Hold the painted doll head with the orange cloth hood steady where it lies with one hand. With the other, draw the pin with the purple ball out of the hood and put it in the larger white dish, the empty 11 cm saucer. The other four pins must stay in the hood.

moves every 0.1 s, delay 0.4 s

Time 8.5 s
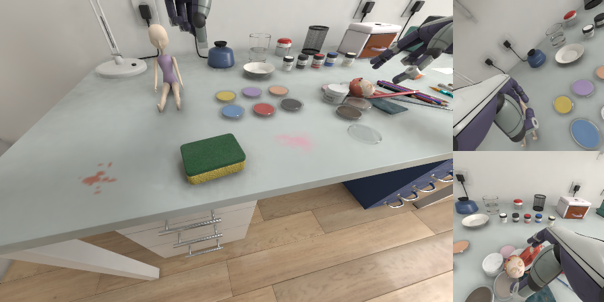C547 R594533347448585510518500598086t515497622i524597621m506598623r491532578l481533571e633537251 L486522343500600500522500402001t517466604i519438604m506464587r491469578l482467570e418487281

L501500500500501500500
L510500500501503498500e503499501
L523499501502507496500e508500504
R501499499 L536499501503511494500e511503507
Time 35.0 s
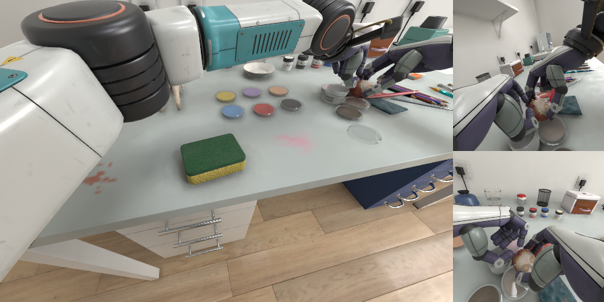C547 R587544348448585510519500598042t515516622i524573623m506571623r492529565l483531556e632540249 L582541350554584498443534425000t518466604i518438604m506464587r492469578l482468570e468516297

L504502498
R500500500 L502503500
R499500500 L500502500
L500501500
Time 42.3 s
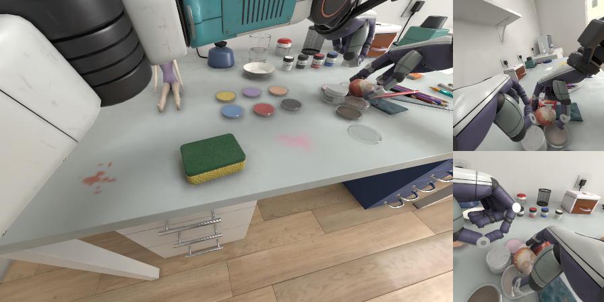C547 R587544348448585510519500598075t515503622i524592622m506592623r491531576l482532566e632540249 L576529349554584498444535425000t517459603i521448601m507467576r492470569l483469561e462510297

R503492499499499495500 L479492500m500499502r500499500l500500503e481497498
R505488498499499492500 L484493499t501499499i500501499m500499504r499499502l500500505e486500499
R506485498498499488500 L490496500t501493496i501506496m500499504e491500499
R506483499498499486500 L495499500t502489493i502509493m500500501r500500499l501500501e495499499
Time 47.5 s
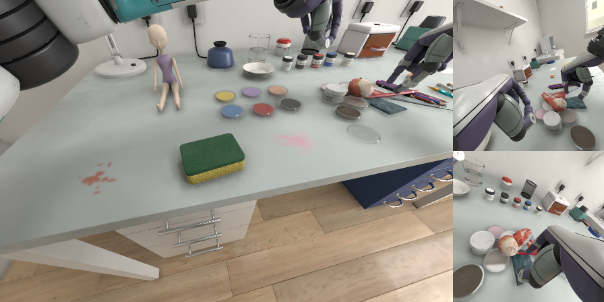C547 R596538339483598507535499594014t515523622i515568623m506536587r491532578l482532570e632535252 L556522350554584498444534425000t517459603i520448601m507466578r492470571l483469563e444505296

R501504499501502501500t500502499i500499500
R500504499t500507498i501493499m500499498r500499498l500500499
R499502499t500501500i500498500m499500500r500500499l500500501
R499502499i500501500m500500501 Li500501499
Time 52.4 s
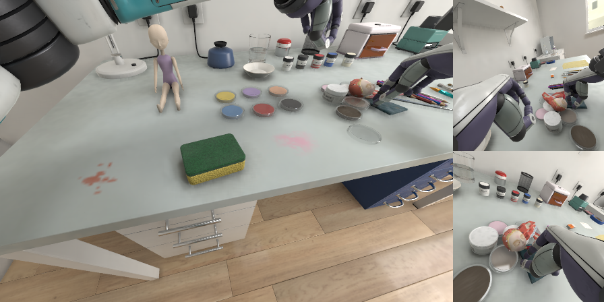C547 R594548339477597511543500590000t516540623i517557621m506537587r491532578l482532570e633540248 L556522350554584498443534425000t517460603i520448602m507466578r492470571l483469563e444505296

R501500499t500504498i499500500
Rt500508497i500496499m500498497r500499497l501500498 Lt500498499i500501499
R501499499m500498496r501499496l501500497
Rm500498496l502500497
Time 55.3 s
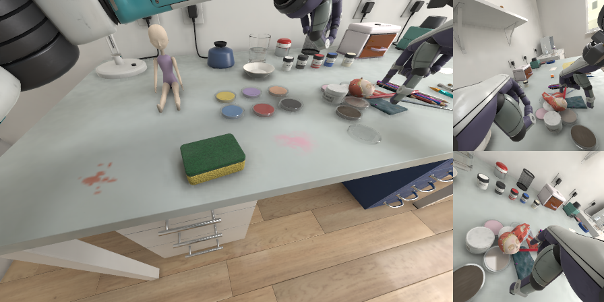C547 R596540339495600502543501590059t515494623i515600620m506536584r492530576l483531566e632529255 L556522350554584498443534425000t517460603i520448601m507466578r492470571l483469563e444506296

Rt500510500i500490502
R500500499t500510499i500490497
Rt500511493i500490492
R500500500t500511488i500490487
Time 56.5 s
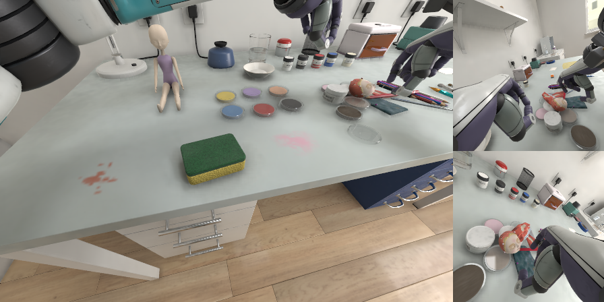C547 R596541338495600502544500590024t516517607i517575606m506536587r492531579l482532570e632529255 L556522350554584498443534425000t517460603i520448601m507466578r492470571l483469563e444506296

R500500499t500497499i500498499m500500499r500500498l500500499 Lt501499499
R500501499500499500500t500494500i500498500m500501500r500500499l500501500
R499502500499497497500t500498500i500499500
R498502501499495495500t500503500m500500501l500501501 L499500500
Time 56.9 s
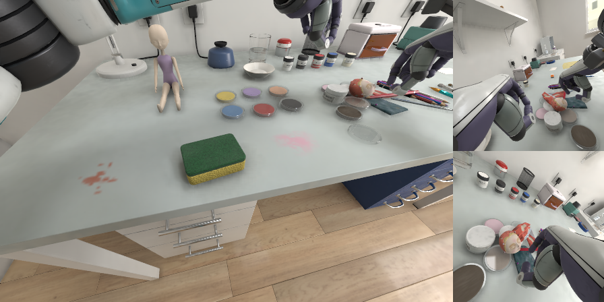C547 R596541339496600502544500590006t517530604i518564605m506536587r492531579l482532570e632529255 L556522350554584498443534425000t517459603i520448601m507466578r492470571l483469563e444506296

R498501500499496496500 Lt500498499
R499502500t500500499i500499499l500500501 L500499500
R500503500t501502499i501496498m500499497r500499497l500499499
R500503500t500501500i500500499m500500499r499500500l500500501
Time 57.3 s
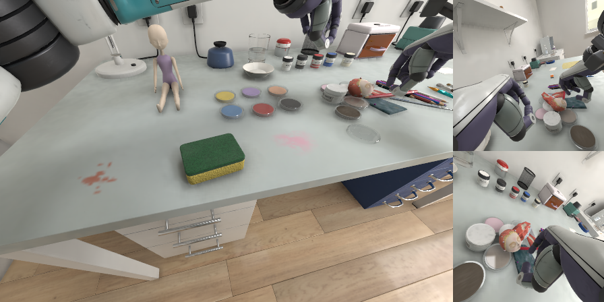C547 R596542339497600501542500591007t517528604i518563605m507537587r492531578l482532570e632529255 L555522350554584498443534425000t517460603i520448601m507466578r492470571l483469563e443506296

R500504499t500502500i500498499m500500499r500500499l501500500
R500505499t500501501i500502501m500501501r500501501l500501501 L501499499
R500505499i500501501
R500505500
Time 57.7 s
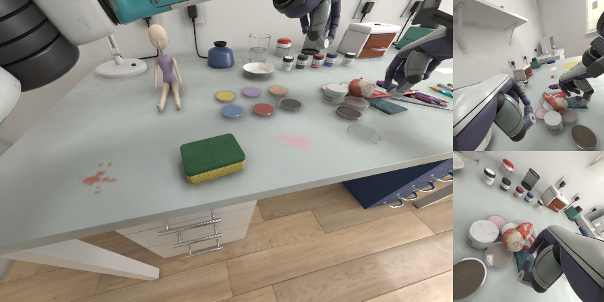C547 R595543339501600500539500592003t518531603i518562604m507536587r492531578l482532570e632529256 L555522350554584498444534425000t517460603i520448601m507466578r492470571l483469563e443506296

R499506500
R499506500
R500505500
R500504500
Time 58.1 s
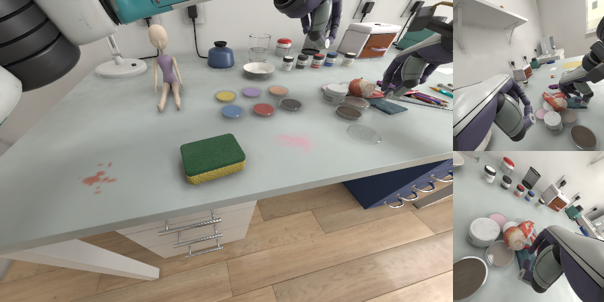C547 R595546339501600500539500592001t518533604i519562604m507536586r492532578l482532570e632530255 L556522350554584498443534425000t517460603i520448601m507466578r492470571l483469563e444506296

Li500502500
hold
hold
R500500500 L500500500i501501499
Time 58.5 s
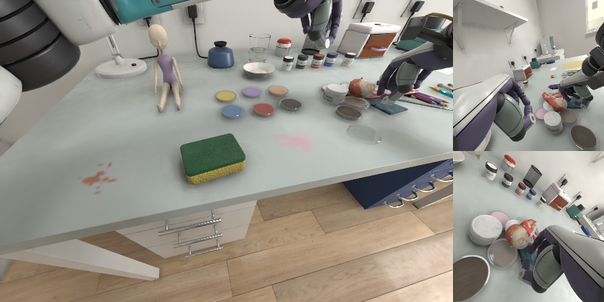C547 R595548339501600500539500592002t518533604i519562605m507537586r492532578l482533570e632531255 L556522350554584498443534425000t517460603i520448601m507466578r492470571l483469563e444506296

R501499499
hold
R500500499500501500500 Li500501499
R500502499500507500500
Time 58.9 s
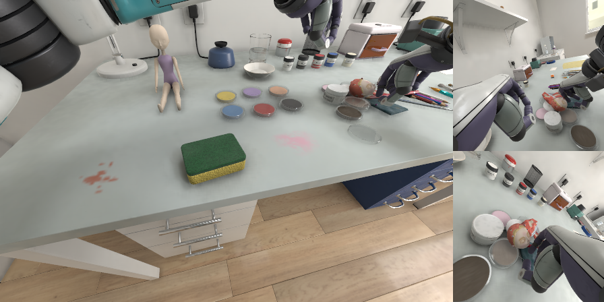C547 R595549339501600500539500592002t518533604i519562605m507537586r492532578l482533570e632531254 L556522350554584498443534425000t517460604i520448602m507466578r492470571l483469563e444506296

R500503498500513500500 L500499499
R499504498500516501500
R500505498500516501500
R500505499500510500500 L499500500
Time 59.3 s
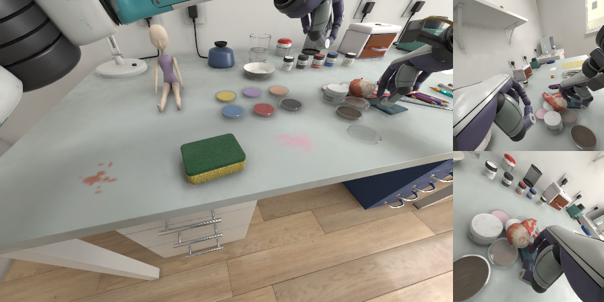C547 R595549339501600500539500592002t518533604i519562605m507537586r492532578l482533570e632532254 L556522350554584498443534425000t517460604i521448602m507466578r492470571l483469563e444506296

R500505499
R500503500
R500502500500500500500
hold
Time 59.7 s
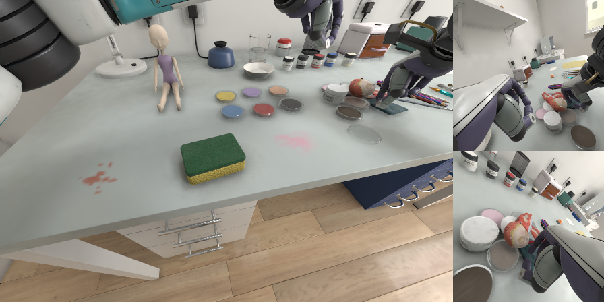C547 R595551338500600500558500581002t518533604i519562605m507537586r492532578l482533570e632528257 L556522350554584498443534425000t517460604i520448601m507466578r492470571l483469563e444506296

hold
hold
hold
hold
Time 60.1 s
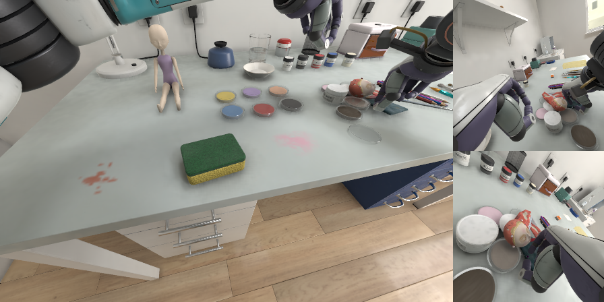C547 R595553338500600500561500579002t518533604i519562605m507537586r492532578l482533570e632528257 L556522350554584498443534425000t517460604i520448601m507466578r492470571l483469563e443506296

R500500500 L500500500
R499500500 L499499500
R499501500
R500501499
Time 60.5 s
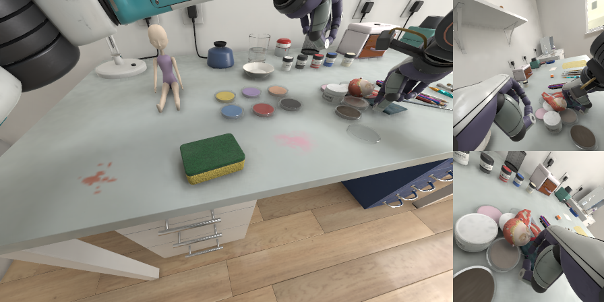C547 R595553338500600500561500579002t518533604i519562605m507537586r492532578l482533570e631528257 L556522350554584498443534425000t517460604i520448601m507466578r492470571l483469563e443506296

hold
hold
L501500499
hold
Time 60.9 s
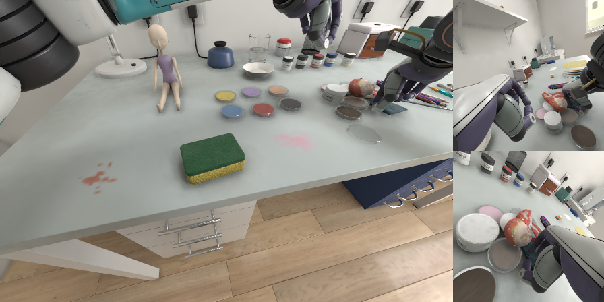C547 R595553338500600500561500579002t518533604i519562605m507537586r492532578l482533570e632528257 L555522350554584498444534425000t517460604i520448601m507466578r492470571l483469563e443506296

Rt499504500i500497500
Rt500505500i501495499 L500499500
hold
Rt500503500i500495499
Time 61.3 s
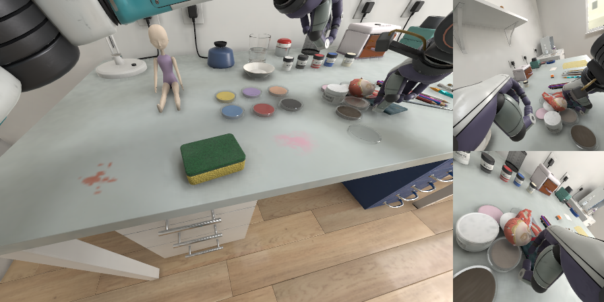C547 R595553338500600500561500579002t518533604i519562605m507537586r492532578l482533570e632529257 L556522350554584498443534425000t517460604i520448601m507466578r492470571l483469563e443506296

Ri500495499
Rt500502500
Rt500502499i501495498
Rt500503499i501495498
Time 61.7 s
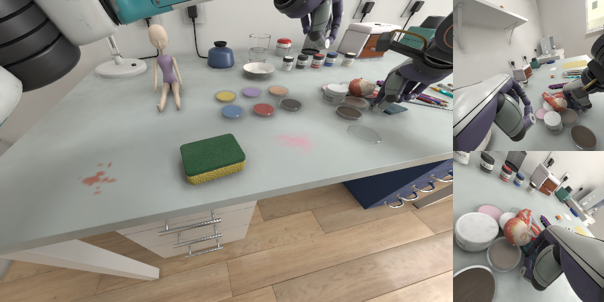C547 R595553338500600500561500579000t518537604i519558604m507537586r492532578l482533570e632529257 L556522350554584498443534425000t517460604i520448601m507466578r492470571l483469563e444506296

Rt500503500 L500499499
Rt500503500i500501500
Rt500503500i500501500
Rt500503500
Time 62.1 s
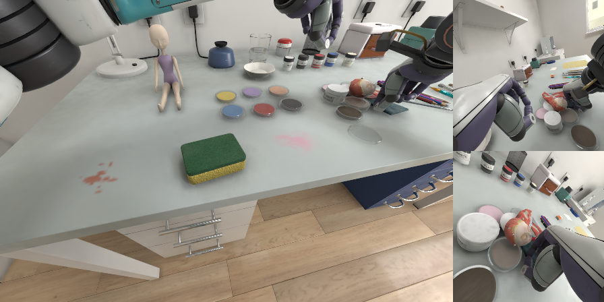C547 R595553338500600500561500579000t517540604i520553603m507537586r492532578l482533570e632529257 L556522350554584498443534425000t517460604i520448601m507466578r492470571l483469563e444506296

Rt500500498i500497498r500499499 L500500500
R499500500t501500498i501496498m500498497r500499496l501499498
Rm500498496l501499496
Rm500498496r500499496
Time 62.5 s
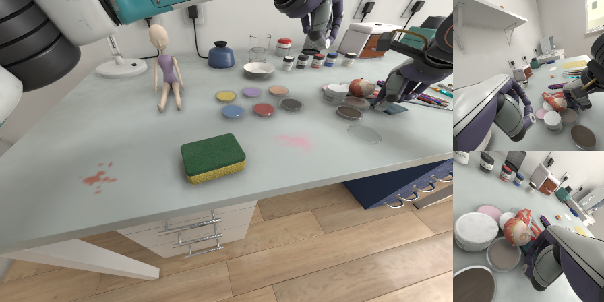C547 R596553338500600500561500579000t517541605i520553603m507537586r492532578l482533570e632529257 L556522350554584498443534425000t517460604i520448601m507466578r492470571l483469563e444506296

Rm500499496r500499496l501499497
R501499499t500502499m500499496r500499496l501500497
R503499498i499499499r500499496l501500498
R505499499
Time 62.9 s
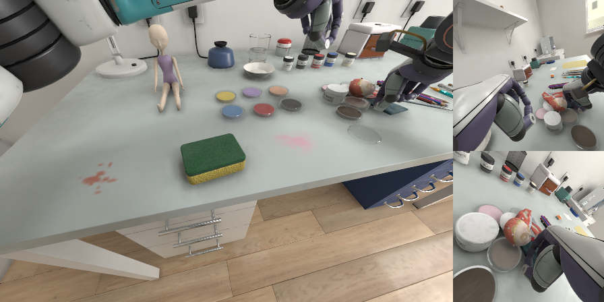C547 R595554338500600500561500579000t518540604i521551602m507535583r492531576l482532567e632529257 L556522350554584498443534425000t517460604i520448601m507466578r492470571l483469563e444506296

R506500500i500499499m500500499r500500498
R507500500i500498499
R507499500 L500498499
R505499501
R502499501
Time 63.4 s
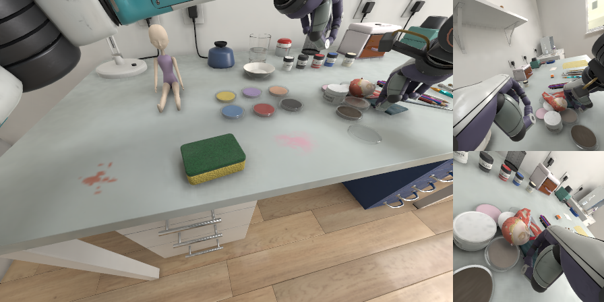C547 R597553338500600500561500579000t517540604i520552602m507534579r492530572l483531564e632530256 L556522350554584498443534425000t517460604i520448601m507466578r492470571l483469563e444506296

R500498501
R499495500 L500500499
R500491498
R500488496
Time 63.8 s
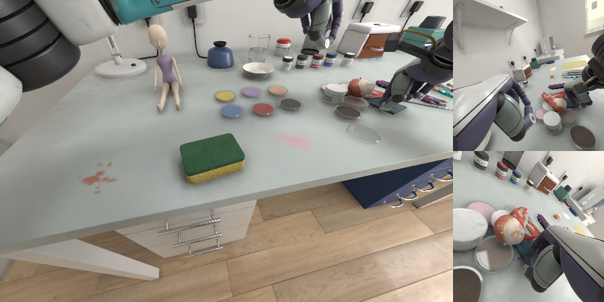C547 R599554338500600500561500580000t517540604i520551602m507534579r492530571l483531564e632531255 L556522350554584498443534425000t517460604i520448601m507466578r492470571l483469563e444506296

R500491497 L500499499
R501496498i500499499 L501499499
hold
hold
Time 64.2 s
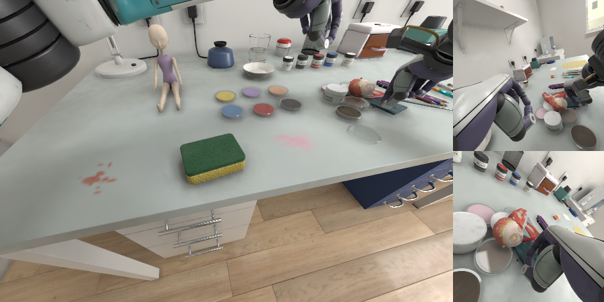C547 R599552338500600500561500579000t517540604i520551602m507534579r492530571l483531564e632531255 L555522350554584498444534425000t517460604i520448601m507466578r492470571l483469563e443506296

hold
hold
R499500500
R498500500
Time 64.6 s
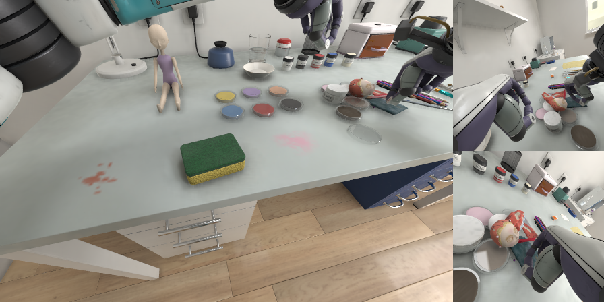C547 R600549337500600500561500579000t517540604i520552602m507534579r492530571l483531564e632530255 L556522350554584498443534425000t517460604i520448601m507466578r492470571l483469563e444506296

hold
L499499500
L500500500
hold
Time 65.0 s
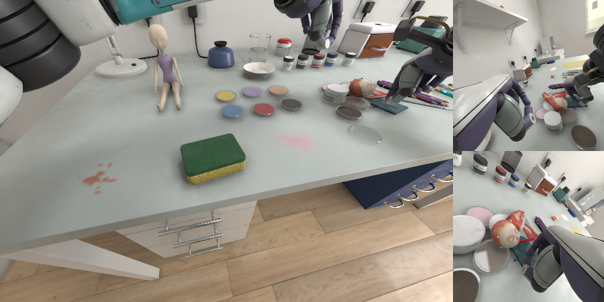C547 R599550337500600500561500579000t517540604i520552602m507534579r492530571l483531564e632530255 L556522350554584498443534425000t517460604i520448601m507466578r492470571l483469563e444506296

R500496498500497500500
R500492497500492500500
R501490494500488500500 L500499499
R501490492500486500500
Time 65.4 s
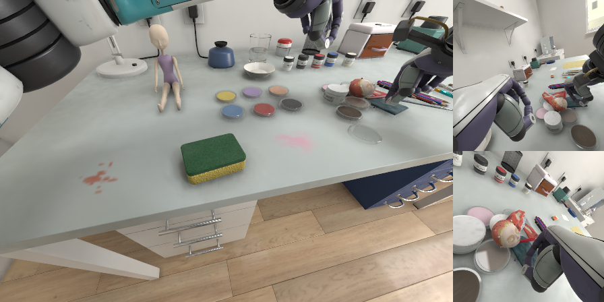C547 R600550337500600500561500579000t517540604i520552602m507534579r492530571l483531564e632530255 L556522350554584498443534425000t517460604i520448601m507466578r492470571l483469563e444506296

R500490490500485500500
R501491488500484500500e501513489 L499499500
R501493487500484500500e501514488
R501494487500484500500e501513487
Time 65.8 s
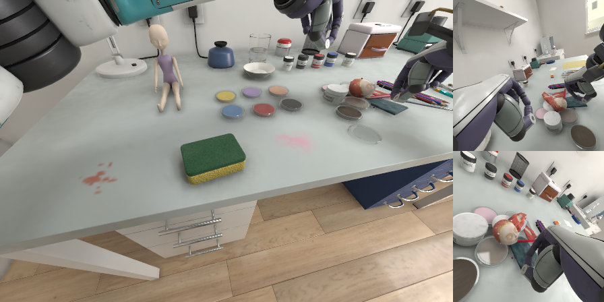C547 R600547335500600500550500587000t517540604i520552602m507534579r492530571l483531564e632533254 L556522350554584498443534425000t517460604i520448601m507466578r492470571l483469563e444506296

R501494487500484500500
R501494486500485500500
R501496489500488500500
hold
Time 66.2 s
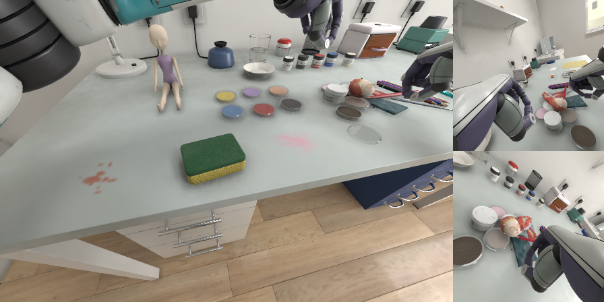C547 R600543330500600500528500596000t517540604i520552602m507534579r492530571l483531564e633538249 L556522350554584498443534425000t517460604i520448601m507466578r492470571l483469563e444506296

hold
hold
R500500500 L500500500
R499500501 L499500500
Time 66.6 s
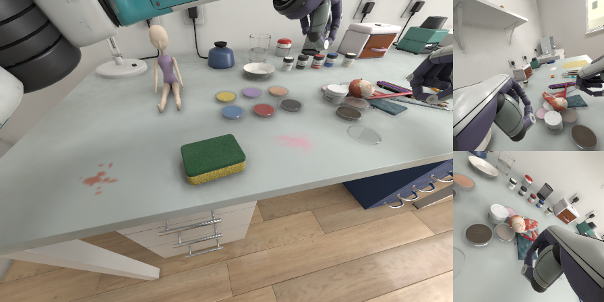C547 R601542326500600500508499600000t517540604i520552602m507534579r492530571l483531564e632544245 L556522350554584498443534425000t517460604i520448601m507466578r492470571l483469563e443506296

L499499500
Rt501501500i500500501
Rt501493507i498511511m500500501
R500499499t499477516i495531519m500501503r499500501l501500501
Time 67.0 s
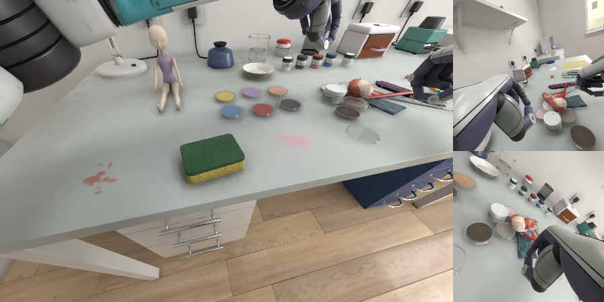C547 R601542326500600500508500600000t517540604i520552602m507534579r492530571l483531564e632544245 L556522350554584498444534425000t517460604i520448601m507466578r492470571l483469563e444506296

R501499498t498462518i495543516r499501503l500500504
Rt500459512i498540506m500502507r500500505l500501506
Rt499471504i500523499r500501504l500501506
R499499500t500485499i501511497r500501503l500501503
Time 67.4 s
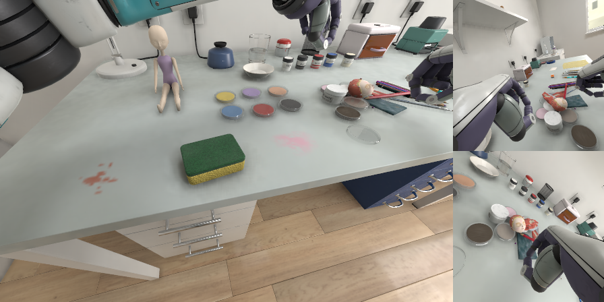C547 R600542326500600500508500600000t518537607i519557608m507534579r492530571l483531564e632544246 L555522350554584498444534425000t517460604i520448601m507466578r492470571l483469563e443506296

Rt498493499l500501502
Rt498497499
R500500500501497499500t499502499i500496501
R500501500502491498500t500505500
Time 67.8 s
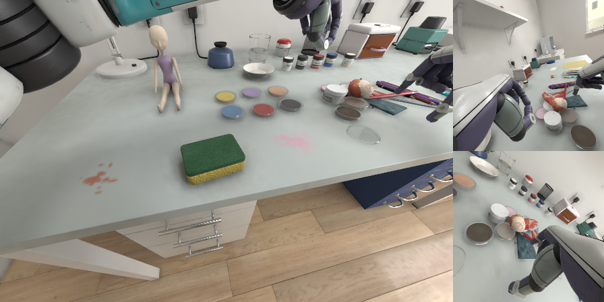C547 R601542326500600500508500600059t517494623i515600620m507536586r492531577l482532569e632544245 L555522350554584498443534425000t517460604i520448601m507466578r492470571l483469563e443506296

R499501499502487497500t500505500i500497501
R499500499503485496500t500506500
R499499499503485496500t500505500
R500499498503486496500t500505500i500497501
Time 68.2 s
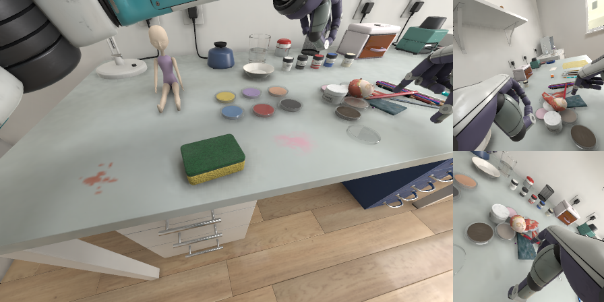C547 R600542326501600501505499600062t515492622i516601619m507536586r492531578l482532570e632544245 L556522350554584498443534425000t517460604i520448601m507466578r492470571l483469563e443506296

R500499499503486496500t500505500i500496501
R500500499504486496500t500505500i500496501
R500500498504486496500t499505500i499496501
R500499498503486496500i499498500
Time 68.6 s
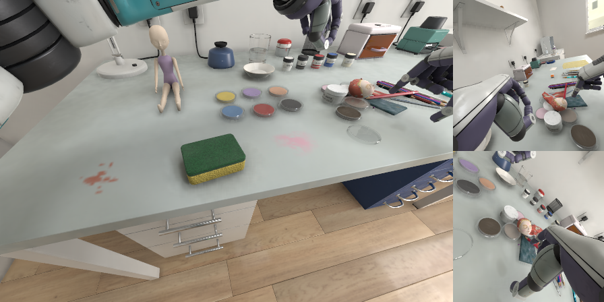C547 R600542326506600506482495598054t516499622i516599620m507536586r492531578l482532570e632547244 L556522350554584498443534425000t517460604i520448601m507466578r492470571l483469563e443506296

R500499499503486496500t500503500i500498500
R500500499503486496500i500496501
R500500499503486496500t500502500i500497501
R499499500503486496500t500502500i500500501
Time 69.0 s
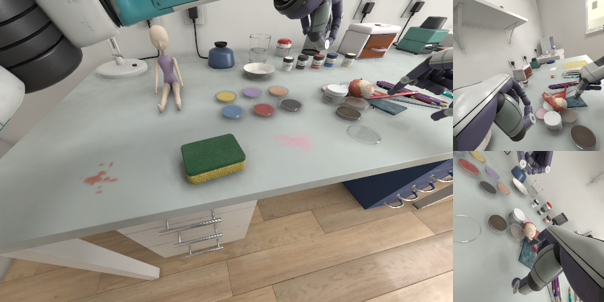C547 R600542326511599513461492592046t515504622i515594621m507536586r492531578l482532570e631550243 L556522350554584498443534425000t517460604i520448601m507466578r492470571l483469563e444506296

R499499500503486496500t500502500i500498500
R499500499503486495500t500502500i500495501
R499500499503486496500i500496501e501499498
R499500500503486496500
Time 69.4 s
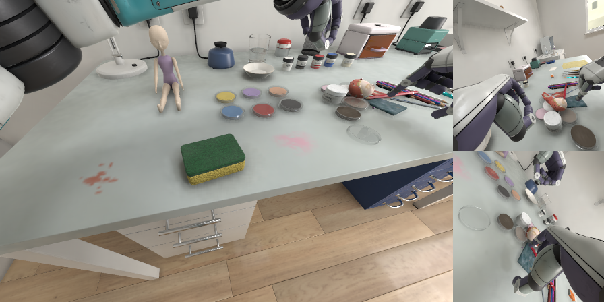C547 R600542326513597520442491581042t515507622i515591622m507536586r492531578l482532570e631552242 L556522350554584498443534425000t517460604i520448601m507466578r492470571l483469563e444506296

R499500500503485496500t500501500i500497500
R498499501504485496500t500501500i500495500
R498500501503486496500t500501500
R498501502503486496500t500502500i500494500
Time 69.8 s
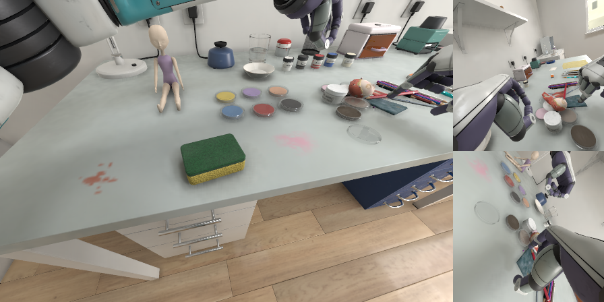C547 R600542326514595528426492566038t515508622i515587622m507536586r492531578l482532570e631552242 L556522350554584498443534425000t517460604i520448601m507466578r492470571l483469563e444506296

R498501502503486496500t500502500i500492500
R497501502503486496500t500503500i500492500
R496502503503486496500t500503500i500493500
R496503504503486496500t500503500
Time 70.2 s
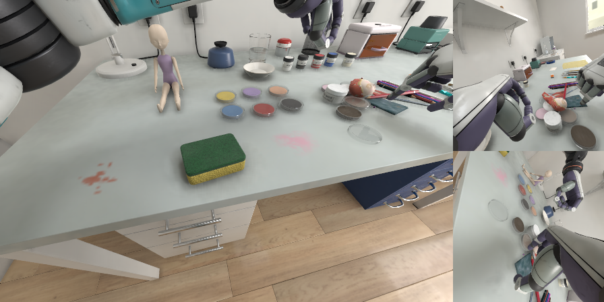C547 R599542327513593535412494548035t515510622i515583623m507536586r492531578l482532570e631551243 L556522350554584498443534425000t517460604i520448601m507466578r492470571l483469563e444506296

R496503505503486496500t500503500
R495503505504486496500t500504500i500498500
R495504505504486496500t500504500i500498500 L500499499
R495505505503486496500t500504500i500498500
